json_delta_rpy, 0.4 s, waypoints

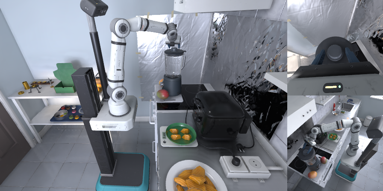R 481 408 433, 21 70 -68, 96 -26 3, 68. Base. Camera 331 -857 736, -9 85 -52, 100 7 -5

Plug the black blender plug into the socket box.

{"arm": {"position": {"x": -29.9, "y": -77.8, "z": 55.3}, "rotation": {"roll": 7.3, "pitch": -1.8, "yaw": -8.0}, "grip": 0.59}, "base": {"forward": -0.1, "left": 0.0, "turn_left": 0.0}}
